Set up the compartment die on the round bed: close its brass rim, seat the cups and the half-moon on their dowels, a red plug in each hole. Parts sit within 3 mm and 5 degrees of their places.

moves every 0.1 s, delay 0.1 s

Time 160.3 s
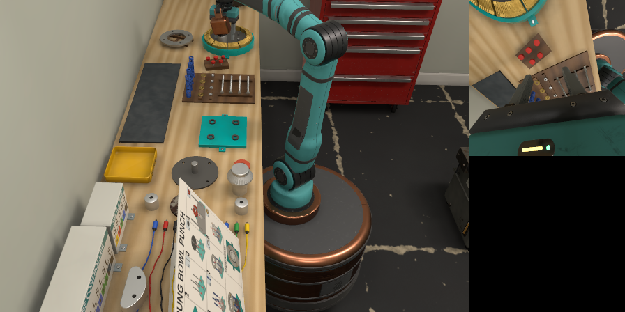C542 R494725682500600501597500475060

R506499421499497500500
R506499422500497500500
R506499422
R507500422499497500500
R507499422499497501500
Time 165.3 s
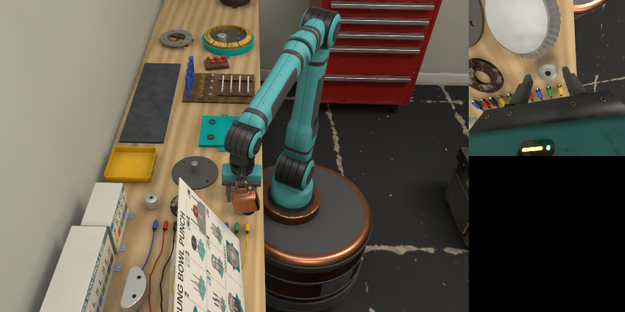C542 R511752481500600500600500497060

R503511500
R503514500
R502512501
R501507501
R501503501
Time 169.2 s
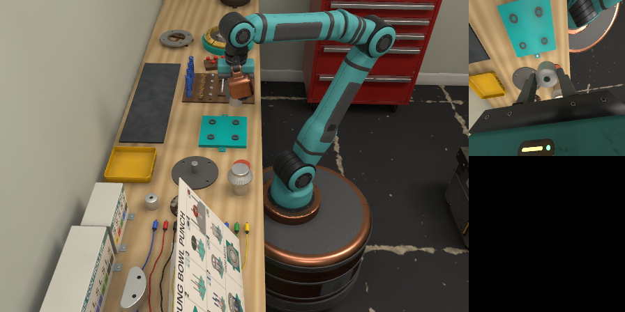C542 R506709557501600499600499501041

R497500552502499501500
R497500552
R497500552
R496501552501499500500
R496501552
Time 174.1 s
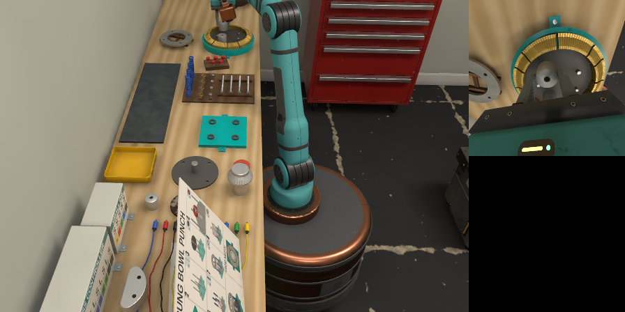C542 R491745757500600500599500510041

R500505498
R500508498
R500510499
R501509499
R501506499
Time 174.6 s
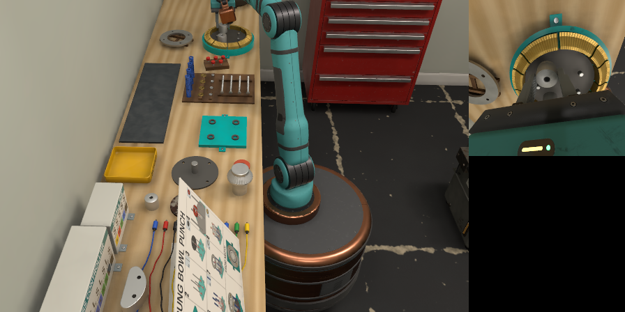C542 R491748756500600500599500510041

hold
hold
R500500499500500500514
hold
hold
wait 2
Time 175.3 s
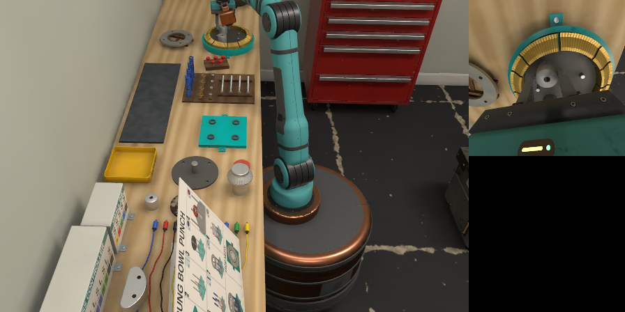C542 R491750757500600500599500510041

hold
hold
hold
R501491498
R501484497
R501477491
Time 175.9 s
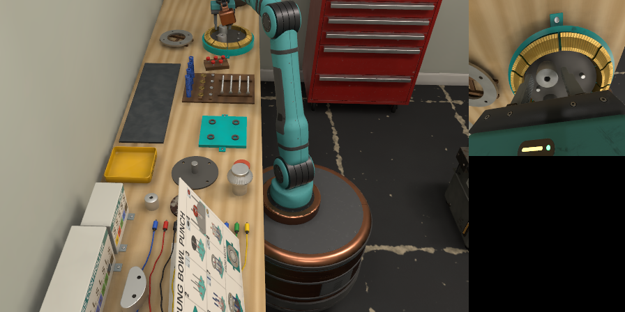C542 R491749756500600500599500510055

R500476480
R499479461500499500500
R498484443500498500505
R498490430500496500500
R498494425500495500500
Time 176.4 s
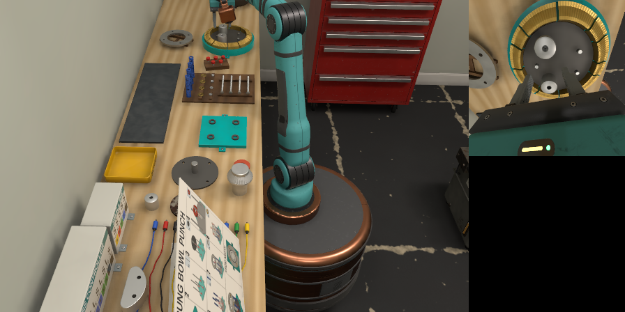C542 R490741742500600500599500512060

R497497423500494500500
R497498422499493500500
R497498422499492500500
R497498422499490500500
R496499423500489501500
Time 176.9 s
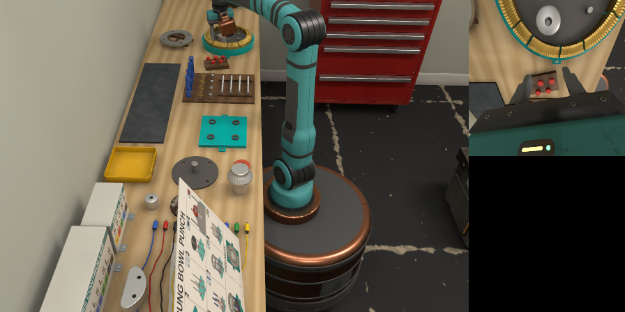C542 R489740708500600500598500522060

R496499423500489501500
R495498423499489500500
R494498422499488500500
R493499422499488500500
R493499422499488500500
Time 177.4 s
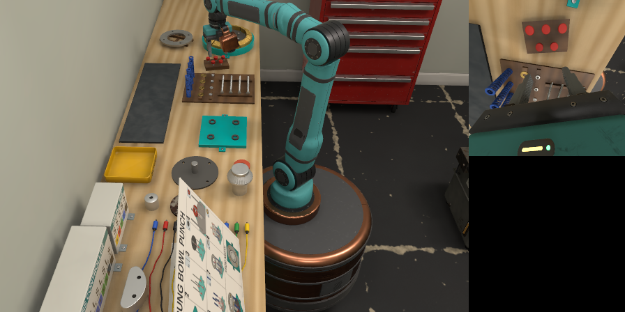C542 R487740675500600501592500538060

R492499423499488500500
R491498423499488501500
R490498423499488501500
R490498423499488501500
R489499423499488500500
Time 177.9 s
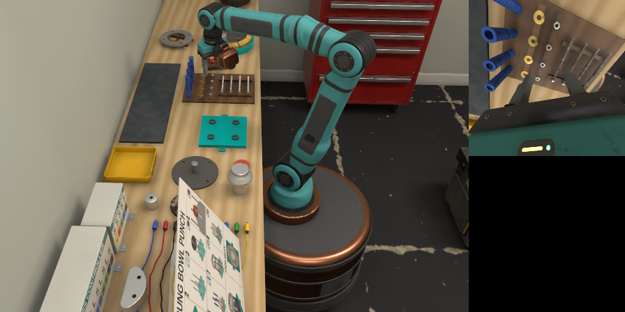C542 R484740641500600501584500554060

R488499423499488500500
R487499425499489500500
R487499426499489501500
R486499427499489501500
R485499427499488500500
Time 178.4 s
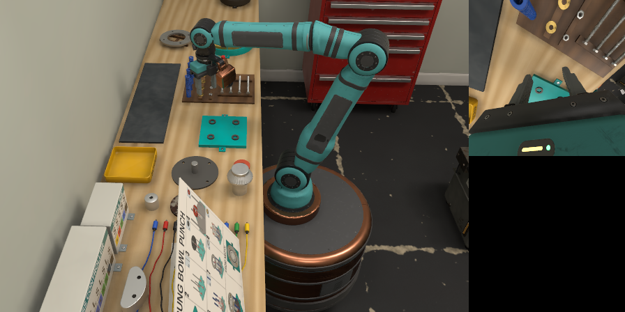C542 R478740608500600501574500568060

R484498427499488500500
R482498425499488500500
R481499424498488500500
R480499424498488500500
R478499425499488500500
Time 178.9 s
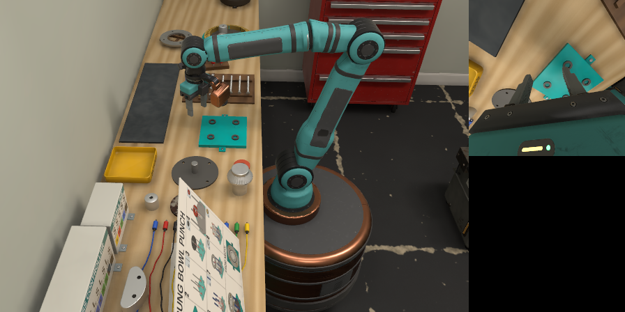C542 R471740576500600501560499580060

R477498425499488500500
R476499425499488500500
R475499425499488501500
R475499425499489501500
R475499425499489500500
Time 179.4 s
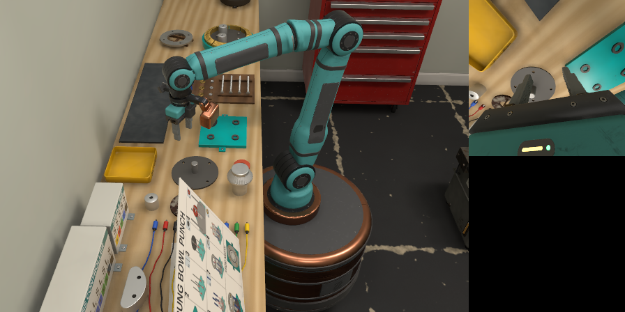C542 R461740543499600501545499589060

R475499425499490500500
R475500425499491500500
R475501426499492500500
R475503426499493500500
R475508429499495500500
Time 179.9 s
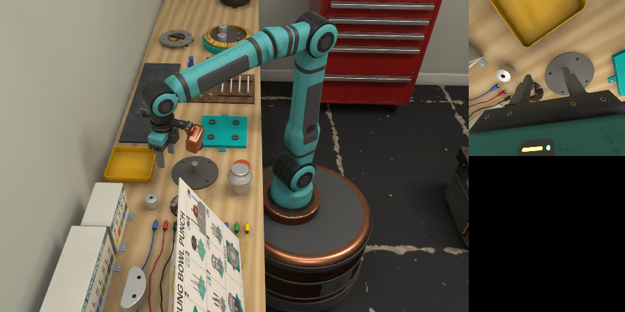C542 R451741511500600501532499595060

R477513433
R482518446499498500500
R487521461
R492520477
R496516489
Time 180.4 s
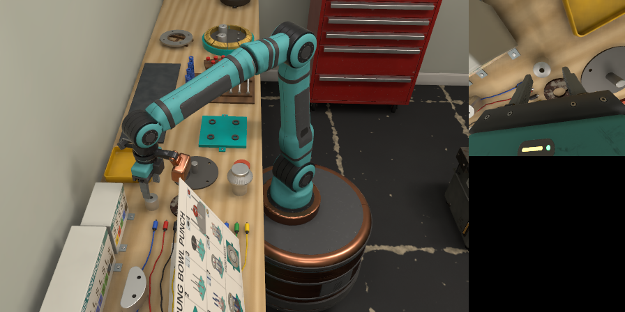C542 R443748487500600501529499596060

R499509496
hold
hold
hold
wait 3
R501498502
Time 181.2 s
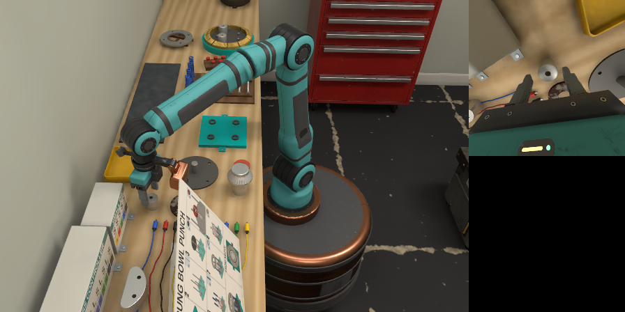C542 R442752485500600500529500596060

hold
hold
hold
R502506501
R503512501
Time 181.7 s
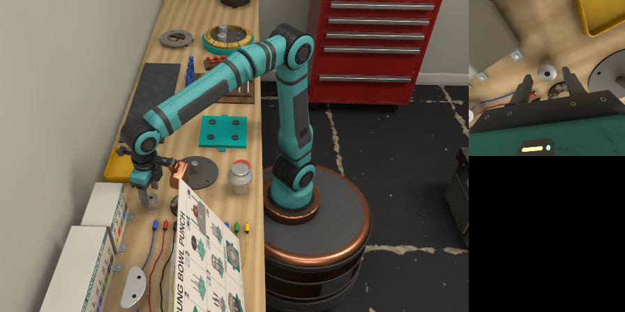C542 R442751485500600500529500596060

R503515501
R502512500
R501507500
hold
hold
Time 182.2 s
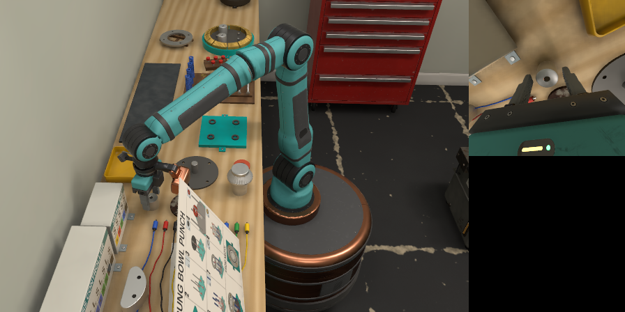C542 R443757485500600500529500596060

R502498501500500500460
R501498501500500500460
R501498501500500500460
R501499501500500501490
R501499500500500501490
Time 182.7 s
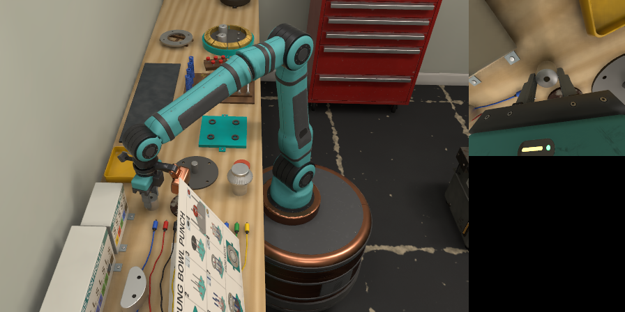C542 R443757485500600500529500596041

R501499500500500500490
hold
hold
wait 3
R502491501
R502481502
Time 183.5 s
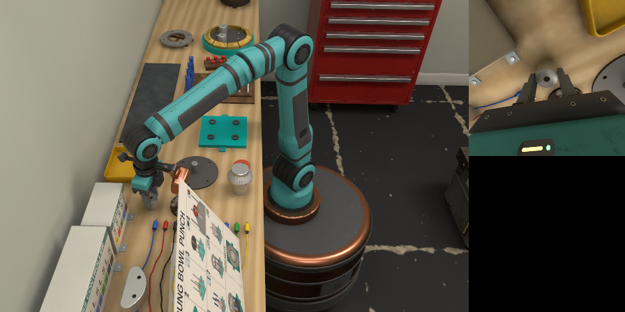C542 R443757485500600500528500596041

R504463508
R506451517
R512449535499502501500
R518456553500503501500
R523469567500505500500
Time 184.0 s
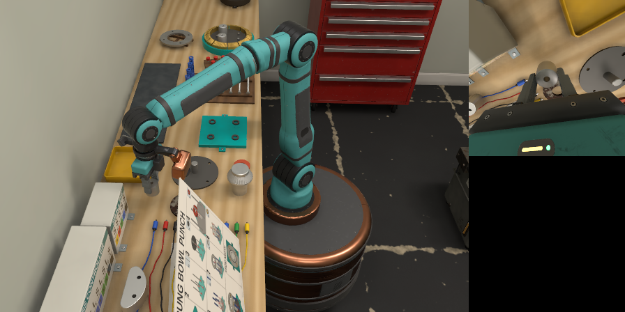C542 R444743490500600500529500596041

R525481572500506500500
R525491575500507500500
R525495576501508500500
R525498576501510500500
R525499576501511500500
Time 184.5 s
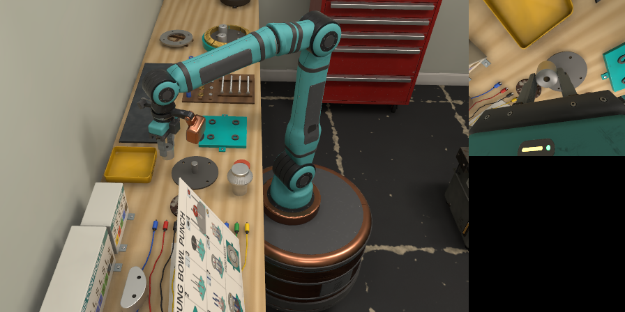C542 R454734521499600499537501593041

R525499577501511500500
R524499578501511500500
R524499578501511500500
R523499577501511500500
R522499577501511500500
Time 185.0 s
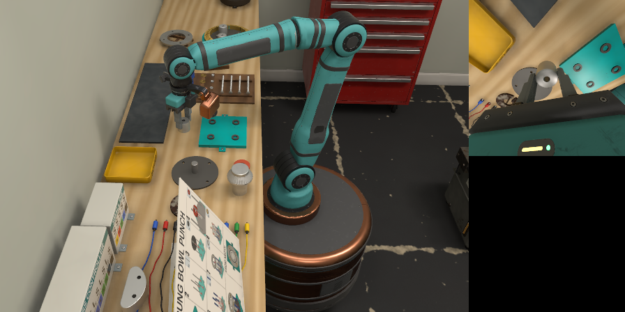C542 R464734555499600499552501585041

R520499577501511500500
R519499577501511500500
R519499576501511500500
R518500575501511499500
R517500575502511499500
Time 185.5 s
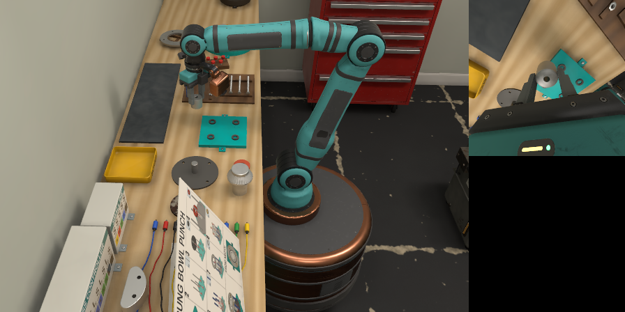C542 R472734588499600498565502576041

R516499575502511500500
R515499576502511500500
R514499577501511500500
R513499578501511499500
R513499579501511499500
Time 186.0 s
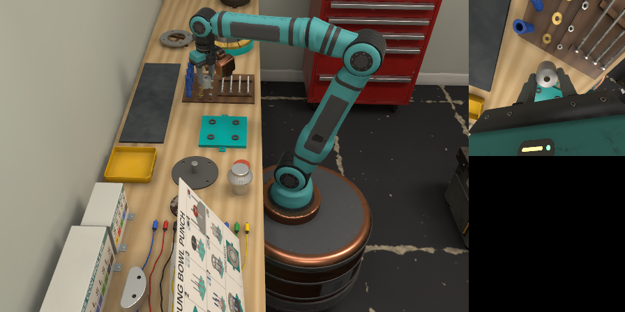C542 R479734621499600499577501564041

R512499580501511500500
R511499581501511500500
R509500581501512500500
R507500581501512499500
R506500581501511499500
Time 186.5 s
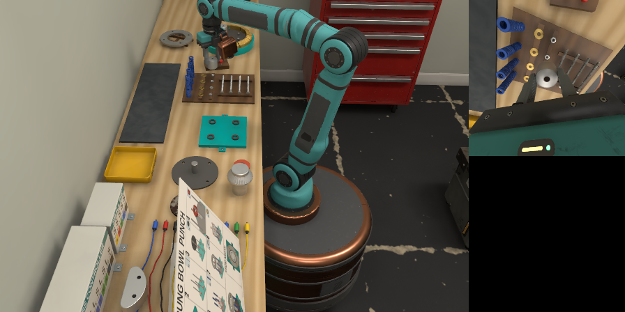C542 R483734656499600499586502551041

R504499581501511499500
R503499581501511500500
R502499581501511500500
R502500581501510500500
R502500581501509500500
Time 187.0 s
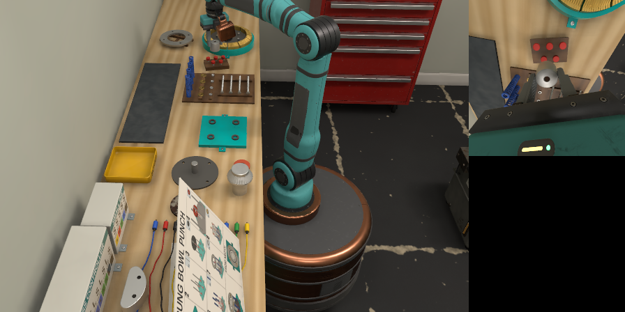C542 R484734691499600499594501535041

R502500581501507500500
R502501581501506499500
R501503580501505499500
R501507574
R501510566
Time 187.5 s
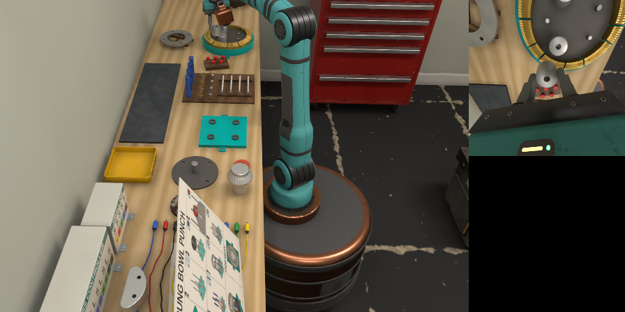C542 R484734726500600499597501525041

R501516547
R501522527
R500522511
R500518503
R500510500
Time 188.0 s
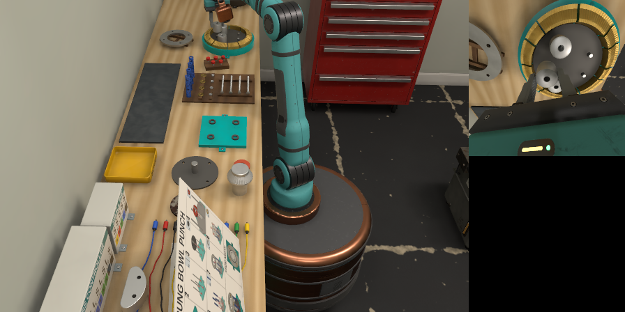C542 R484742745500600499597500524041

hold
R501500499
hold
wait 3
R500498498
R500498497
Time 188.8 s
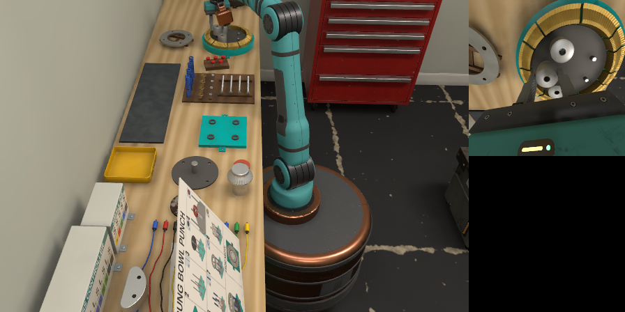C542 R484745746500600499597500524041

hold
hold
hold
R500499498
R500501498501500500500
R500505498
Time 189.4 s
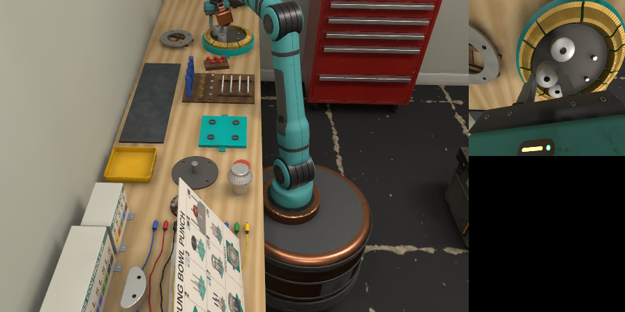C542 R484745745500600499597500524041

R500508498
R500510499
R500509499
R501506499
hold
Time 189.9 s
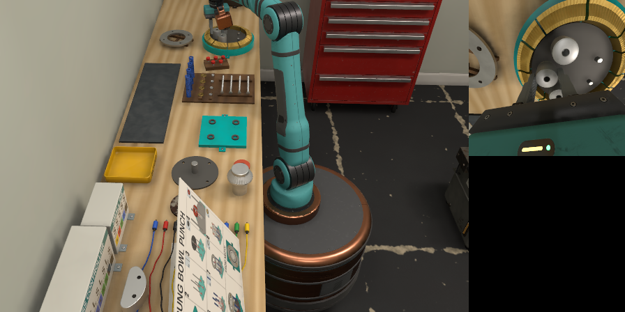C542 R484750745500600500597500524040

hold
R501499499500500500514
hold
hold
R500499499
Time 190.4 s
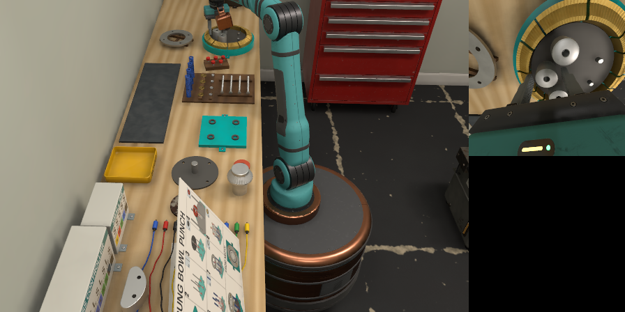C542 R484750745500600500597500524054

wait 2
R501491499
R501482498
R500467493
R498457484
R495457465501501500500
